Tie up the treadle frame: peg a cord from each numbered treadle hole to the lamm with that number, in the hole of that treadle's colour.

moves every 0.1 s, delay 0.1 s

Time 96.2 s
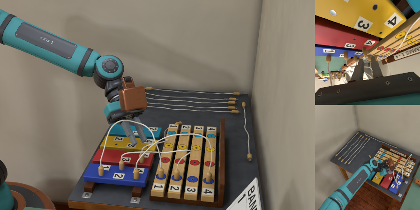C526 R489640479538569438585500553021

R509488526512519506500
R510491526512519505500
R511494527512519504500
R511495527512519504500
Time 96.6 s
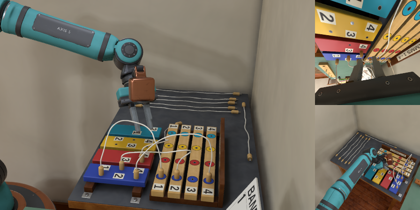C526 R492636488519579442595500531027

R511497527512519503500
R511497527512519502500
R510498527512519501500
R511499528513519501500
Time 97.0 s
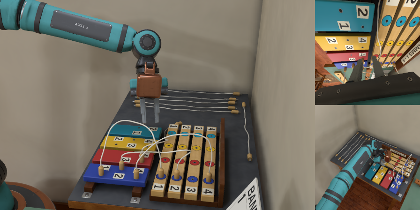C526 R497635498504588452600500508027

R511499528513519500500
R511499528513519499500
R511498528512519498500
R511499528512518497500
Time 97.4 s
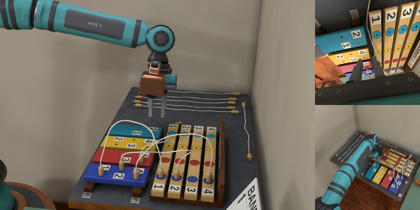C526 R501635508495594467599500484027

R511499528512518497500
R511500528512519496500
R511500528512519496500
R511501527512519495500
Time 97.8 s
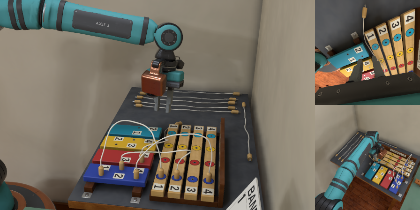C526 R506635518493598482592500462027

R510502527511518494500
R511503527511519493500
R511505527511519492500
R511507526510519492500
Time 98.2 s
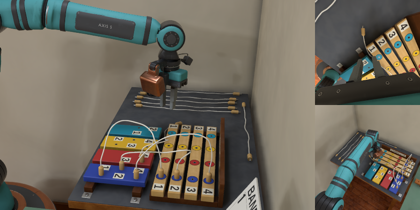C526 R511637529499600499579500439027

R510510525509518492500
R509512523508517492500
R506515517507515492500
R503516511506512493500
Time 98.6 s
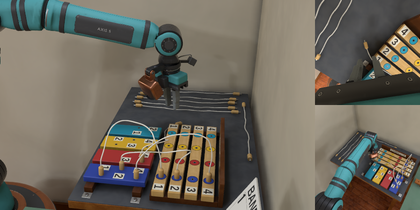C526 R514641536508599507565500424027

R501511505
R500505502502503498500
hold
hold
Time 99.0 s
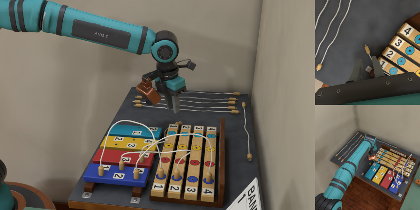C526 R515645538514599510559500419027

hold
R501506502500497500500
R504513504500493500500
R507522505500489500500
R509525505500488500500
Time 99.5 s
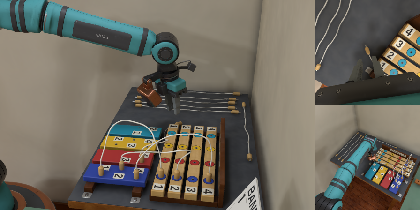C526 R516648539513599511563500422027

R507526505500490500500
R505524504500492500500
R502519503
R501513501
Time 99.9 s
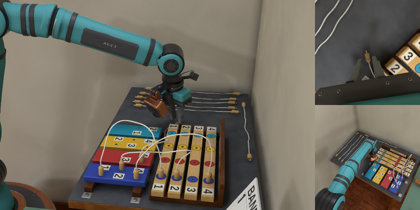C526 R519657540512599512571501430027

R499507500
hold
hold
R499499500500500499473
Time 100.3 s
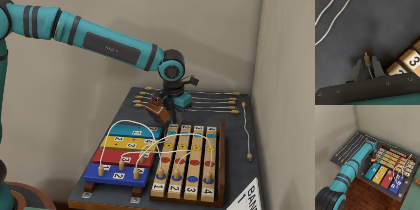C526 R519661540512599513572500431027

hold
hold
hold
R499497500
R499490500
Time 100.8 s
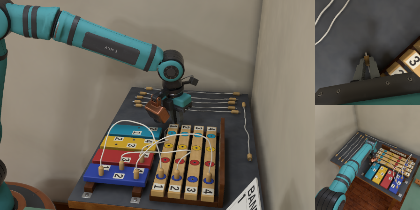C526 R519661540512598513572500431013

R499481500
R499473501
R499471501
R499479501
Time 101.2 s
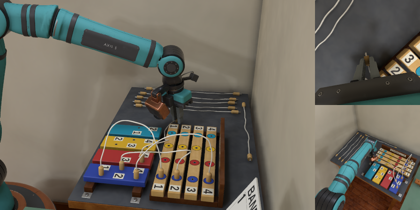C526 R519654540512598513572500431013

R498489500
R499496500
hold
hold
